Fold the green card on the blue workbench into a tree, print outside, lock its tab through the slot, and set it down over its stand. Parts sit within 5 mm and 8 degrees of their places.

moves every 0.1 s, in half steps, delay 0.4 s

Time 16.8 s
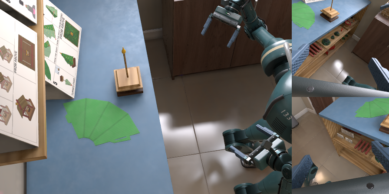C560 R549832504454551427416500554110e602873555 L566816389446546571577492563110e591853308

B504474537
B504478532
B503482526
B502487519
B501491513
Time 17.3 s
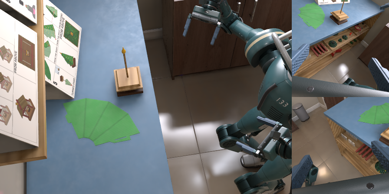C560 R530832505469551420407500536110e571873565 L569816395434546559564492577110e611853322

hold
hold
hold
hold
hold
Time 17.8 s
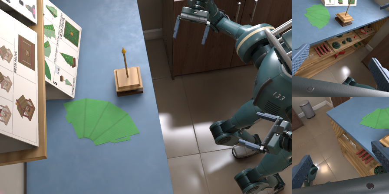C560 R523832504475551418404500529110e561873567 L570816397430546554558492581110e616853326

R495502491496498498490 L497502505509506491500
R490504480495496496500 L495504511520512481495
R482506467492496494500 L490504517533518469500
R480506459490494493500 L489504523541522462493
R477508456488494492500 L488504525544524459500
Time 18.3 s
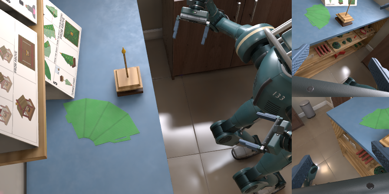C560 R523831504475550417404500529110e561873567 L570816397430546555558492581110e616854327

R477508456488494492500 L487502523544524459496
R479508457488494492500 L487500523544522459500
R479508457488496492500 L485498522545520457497
R479510457488496492500 L482498520547520458500e476550535
R479510457490496493500 L480498519547518458496
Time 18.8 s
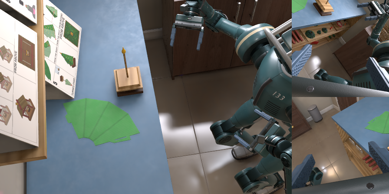C560 R519833496482545413403508524100e560873567 L568817402454543578562453563102e611860330

R477510456491498491500 L477496520547516458500
R477508456493498492500 L475496519547514458496
R477510456493498492500 L470496517549512459500
R477510456493498492500 L466496515549508459496
R477512456495500491500 L464498516548506456500
